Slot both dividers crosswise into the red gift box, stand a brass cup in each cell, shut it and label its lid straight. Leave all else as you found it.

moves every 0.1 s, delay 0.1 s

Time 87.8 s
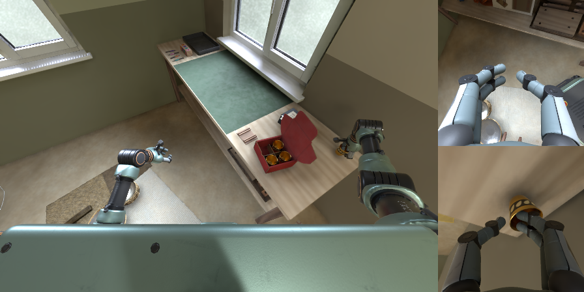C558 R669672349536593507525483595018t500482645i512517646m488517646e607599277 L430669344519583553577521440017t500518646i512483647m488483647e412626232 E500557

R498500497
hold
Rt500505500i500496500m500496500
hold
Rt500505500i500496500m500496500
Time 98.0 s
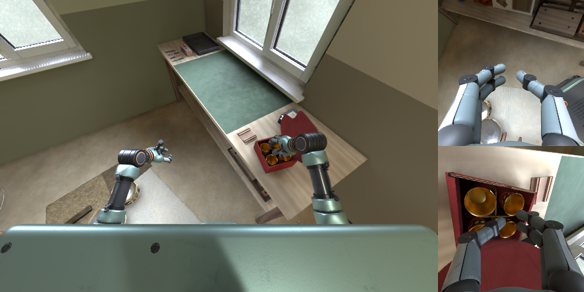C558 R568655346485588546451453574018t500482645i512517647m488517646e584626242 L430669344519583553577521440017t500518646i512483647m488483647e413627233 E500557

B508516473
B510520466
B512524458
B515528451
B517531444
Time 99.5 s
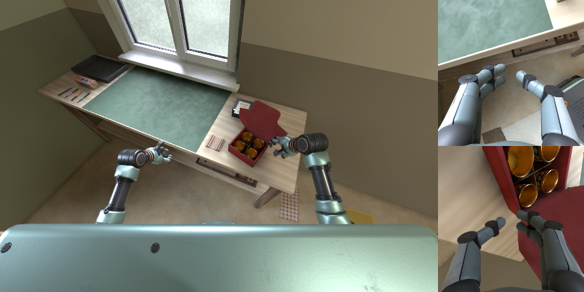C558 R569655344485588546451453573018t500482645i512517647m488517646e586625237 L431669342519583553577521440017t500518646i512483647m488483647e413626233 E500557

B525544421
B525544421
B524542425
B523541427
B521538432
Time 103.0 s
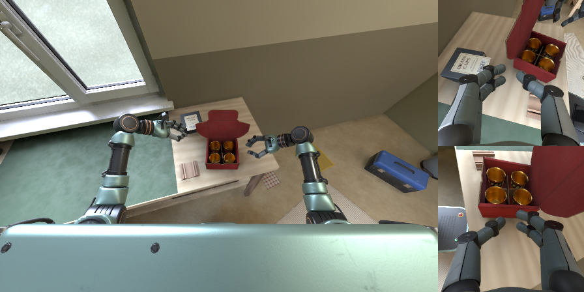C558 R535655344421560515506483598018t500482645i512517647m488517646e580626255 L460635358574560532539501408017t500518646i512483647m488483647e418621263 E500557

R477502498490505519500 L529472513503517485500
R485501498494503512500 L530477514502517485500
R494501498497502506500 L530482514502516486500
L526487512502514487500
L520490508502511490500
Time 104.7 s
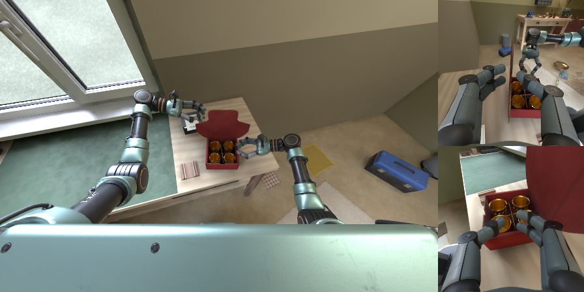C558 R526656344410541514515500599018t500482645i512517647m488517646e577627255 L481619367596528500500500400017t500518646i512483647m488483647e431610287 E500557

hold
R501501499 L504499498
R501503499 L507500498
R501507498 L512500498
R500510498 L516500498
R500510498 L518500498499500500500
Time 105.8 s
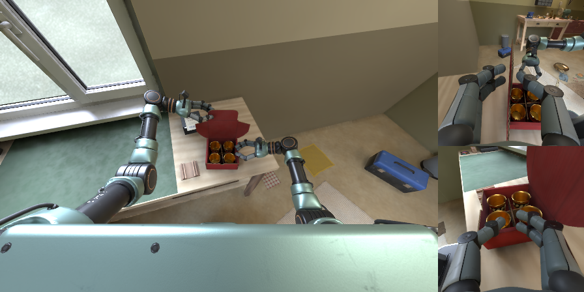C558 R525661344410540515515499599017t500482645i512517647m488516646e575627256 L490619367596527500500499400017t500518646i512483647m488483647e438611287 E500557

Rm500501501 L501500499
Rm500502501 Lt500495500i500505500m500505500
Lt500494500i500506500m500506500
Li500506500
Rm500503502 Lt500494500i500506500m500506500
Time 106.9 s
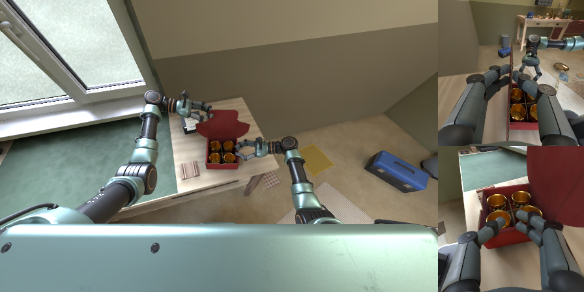C558 R525661345410540514515499599017t500482645i512517647m488516646e575627256 L491619367596527500500499400000t500508645i512493647m488493647e438611287 E500557

Rm500505502 Lm500517491
L500499498503500500500
L500500496506500500500
L500500494511500500500i500517492
Rm500505502 L500500493515500500500
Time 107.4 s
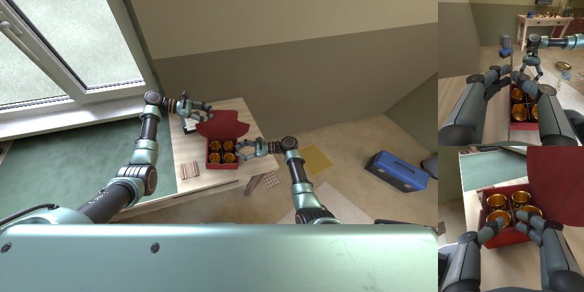C558 R525661344410540514515499599017t500482645i512517647m488516646e575627256 L491619367596527501500503400000t500507645i512493646m488493646e438612286 E500557

L500501493517500500500
Rm500505502 L500502493519500500500
L500502493520500500500
L500503492519500500500i500519491m500515493
Rm500505502 L501504493519500500500
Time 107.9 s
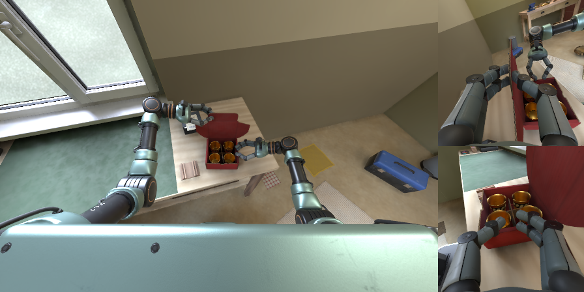C558 R525661345410540514515499599018t500482645i512517647m488517647e575627256 L490620364596525511500538408000t500508645i512492647m488495646e437619277 E500557

L500505494519500500500
L500506494519500501500i500521489m500513493
L501507494519500501500
Rm500505501 L500508495519500501500
L500509495519500500500
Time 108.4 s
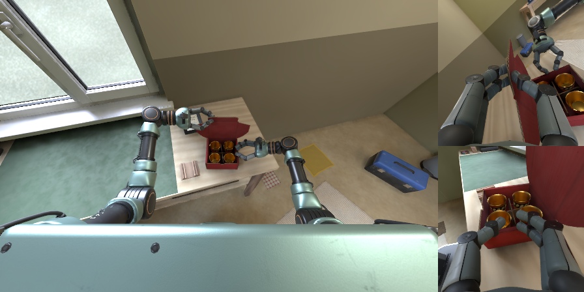C558 R525661345410540514515499599018t500482645i512517647m488517647e575627257 L491621361596520519501568427000t500507645i512491647m488495646e437623270 E500557

Rm500505501 L500509496519500501500
L500509496519500501500
L500510496519500501500
L500510496519500500500
L500509497518500500500
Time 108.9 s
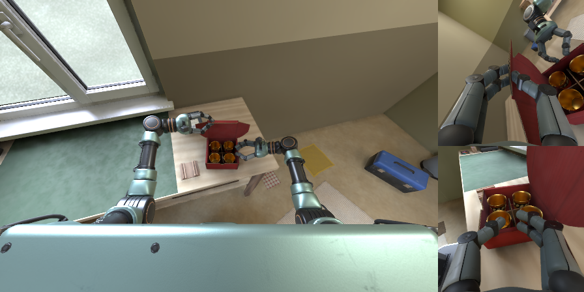C558 R525661345410540514515499599018t500482645i512517647m488517647e575627257 L491624359596512525501589455000t500507645i512492647m488494646e437625264 E500557

L500509497519500501500
L500510498519500501500
L500510498519500500500
Rm500504502 L500509499519500500500
L500509499519500500500m500516492
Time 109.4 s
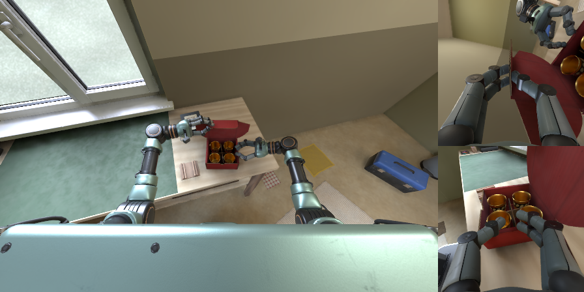C558 R525661345410540514515499599018t500482645i512517647m488517647e575627257 L491628358596502527501599490000t500507645i512492647m488493646e437626261 E500557

L500509500518499500500
L500509500518499501500
L500509501519500501500
L500509501519500500500
L500508502518500500500
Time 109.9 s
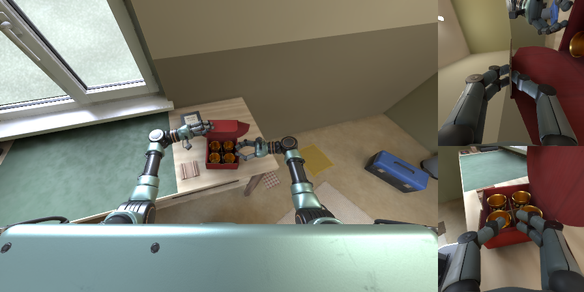C558 R525661345410540514515499599018t500482645i512517647m488517647e575627257 L491631358596493526501597525000t500507645i512492647m488493646e438626263 E500557

Rm500505501 L500508501517500501500
L500506501513500501500
L500504500508500500500
L500503500
hold
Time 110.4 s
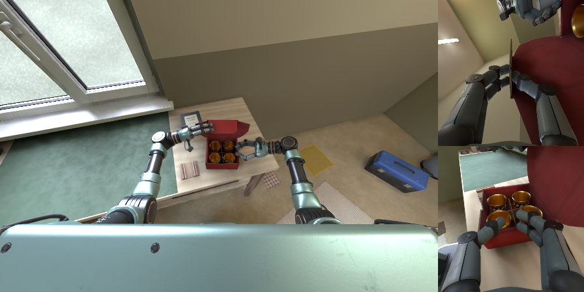C558 R525661345410540514515499599018t500482645i512517647m488517647e575627257 L491633359596487524501588547000t500507645i512492646m488493646e438625266 E500557

hold
L500501499497500501500t500485492i500515493m500512494
L500500498494500501500t500495498i500505498m500504498
L500498498490500500500t500501500i500499500m500499500
L500496497485500500500t500502500i500498500m500498500
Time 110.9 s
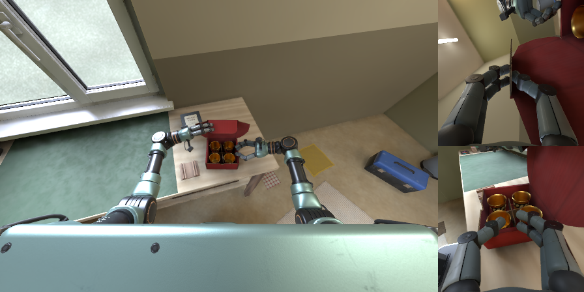C558 R525661345410540514515499599018t500482645i512517647m488517646e575627257 L491633358596488525500591542000t500508645i512492647m488492647e438625264 E500557

L501495497483500500500t500503500i500497500m500497500
L501495498482500501500t500504499i500497499m500497499
L501494498481500501500t500510500i500491499m500490499
L501493499481500500500i500491499m500490499
L501493499482500500500t500507501m500492500
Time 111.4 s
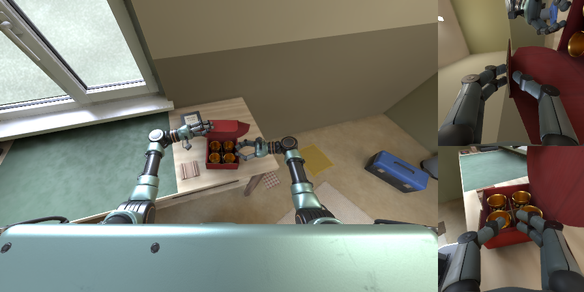C558 R525661345410540514515499599018t500482645i512517647m488517646e575627257 L490630358596497527500599511013t500515645i512483647m488485646e437626261 E500557

L502493499482500500500i500496499m500497501
L502493499482500500500
L501493500482500500500t500501500i500501499m500501500
L500493501482500500500i500503500
L500493501482500500500
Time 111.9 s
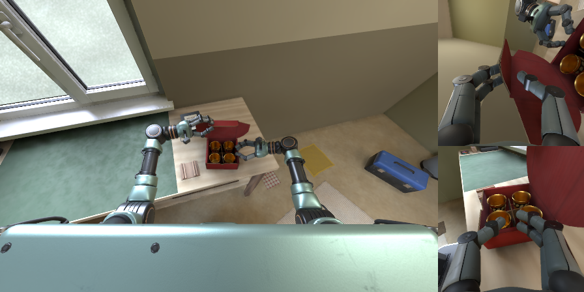C558 R525661345410540514515499599018t500482645i512517647m488517646e575627256 L490627358596506527500597477023t500519645i512478646m488480647e437626262 E500557

L497494501482500500500i500503501
L492494501484500500500
L485496502486500500500
R502503498 L482497502489501500500
R502499498m500504502 L484498501493501500500
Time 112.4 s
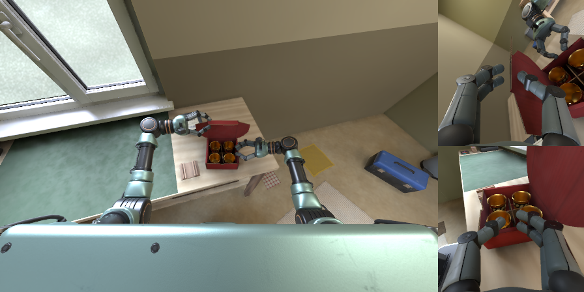C558 R525661345410540514515499599018t500482645i512517647m488517646e575627256 L486624359596513524501587451022t500520645i512481647m488481646e433625264 E500557

R503492499m500504502 L489498500495500501500t500498500i500502500m500502500
R507481502499499498500 L492498501493500503500t500496499i500504499m500503499
R513472505499498496500m500498499 L493498503490500506500t500499500i500502500m500502500
R520466510500496493500m500497498 L489499507483500511500t500495499i500504499m500504499
R525463515500495490500m500496498 L485501510477499515500t500501501i500500501m500500501
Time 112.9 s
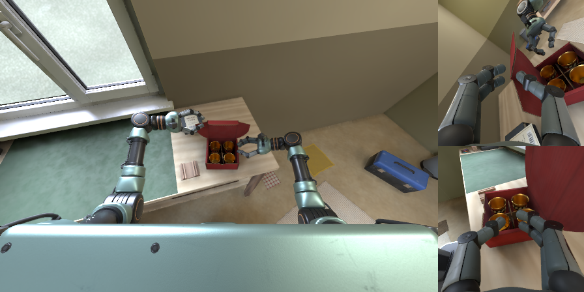C558 R528654345411544512514500599020t500482645i512517647m488521648e578626257 L479624360595521521497579438017t500517645i512483646m488483646e428622267 E500557

R526462519499495487500 L486502510474496518500
R524462522499495485500m500499500 L489503508473493519500
R520465525499495483500 L492504506473490519500i500499500
R515470528499496481500 L493505504474488519500
R506480529499497483500 L494506504475487518500
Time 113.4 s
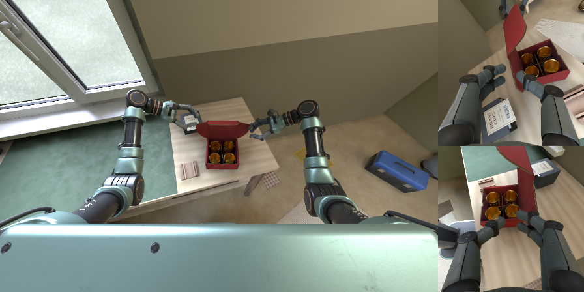C558 R541633358427568503504499600018t500482645i512517647m488517647e580614281 L471626365579560510487533406018t500518646i512483647m488483647e430613283 E500557

R498491525499498487500 L495506503478487517500
R498498514499499492500 L497505502484490513500
R500499503 L499502500490494508500
L501500498496497504500
hold
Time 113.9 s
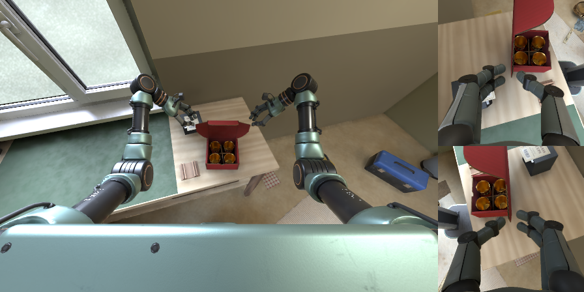C558 R541630367439579500501501600018t500482645i512517647m488517647e575608289 L468630366563578501500501400018t500518646i512483647m488483647e436609288 E500557

L501500498500500500500
hold
R500502499 L501501499
R496507497502500501500 L506507498502500500500
R492512495503499501500 L511513497
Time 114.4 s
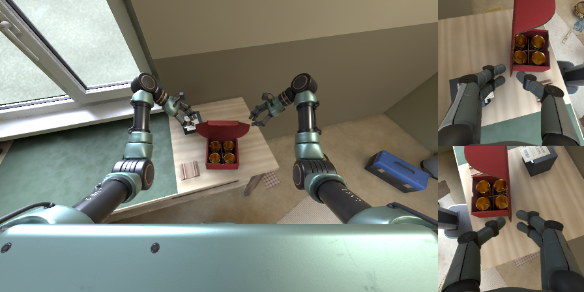C558 R541630367439579501501500600018t500482645i512517647m488517647e574609288 L469630367562578501501500400018t500518646i512483647m488483647e436609288 E500557

R488515496 L513516497502500501500
R487518498 L515517498
R490515499 L512514499
R493509499 L508509499
R498504499 L504504498500500500500
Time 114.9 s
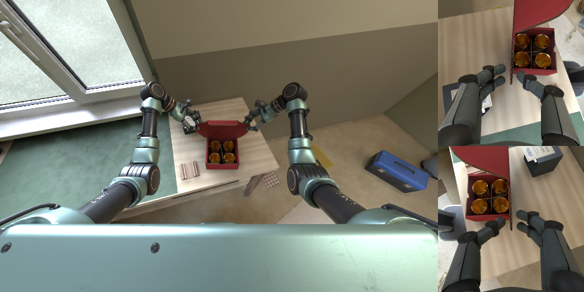C558 R535638366438579502500498600018t500482645i512517647m488517647e569612286 L474638366561579503501502400018t500518646i512483647m488483647e441612286 E500557

hold
hold
Rt500503500i500495499m500496500 Lt500495500i500505500m500505500
Rt500504500i500494499m500495500 Lt500494500i500506500m500506500
Ri500494500m500495500
